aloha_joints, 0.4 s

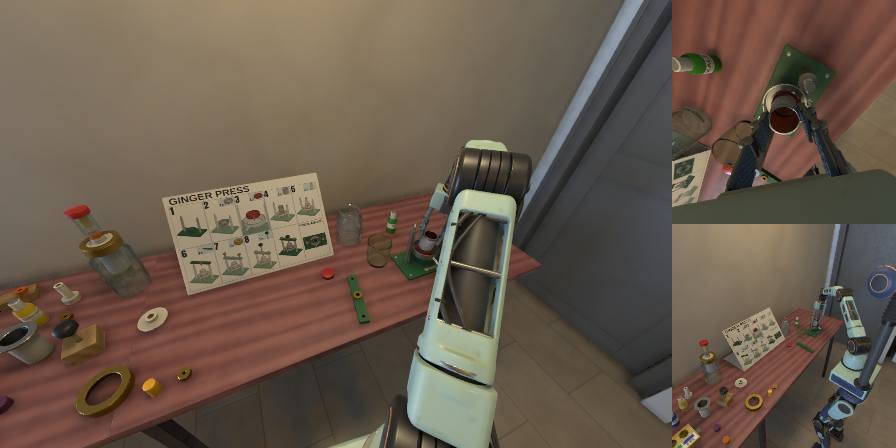R joints 37 49 -2 62 10 69 -2, 552 -360 1038, 8 10 -99, -64 -76 -13, 48. Torso joints 423. Base. Camera 5 114 1574, 78 -19 -60, -24 -97 0
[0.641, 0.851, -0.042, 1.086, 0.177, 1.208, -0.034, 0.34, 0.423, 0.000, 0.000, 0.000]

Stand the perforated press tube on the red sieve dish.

[0.645, 0.856, -0.042, 1.095, 0.179, 1.194, -0.041, 0.30, 0.423, 0.000, 0.000, 0.000]
